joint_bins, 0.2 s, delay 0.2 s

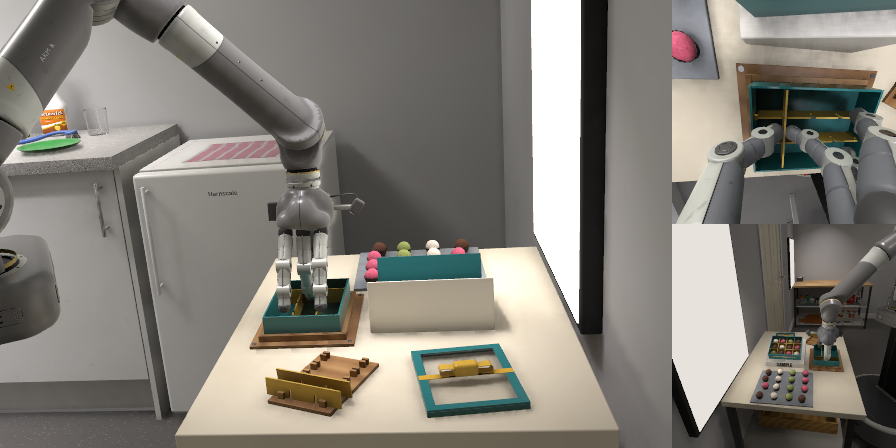R joints -35 41 -35 105 9 54 95, 577 47 50, -6 -10 -99, -50 -86 11, 1, tips 0 -13 176, 30 95 177, 0 11 178, -30 95 176. Torso joints 685. Base. Camera 167 -1112 515, 36 89 -28, 91 -40 -9

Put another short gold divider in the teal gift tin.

128 128 128 128 128 128 128 12 128 128 128 128 142 121 128 128 128 128 141 121 128 128 128 128
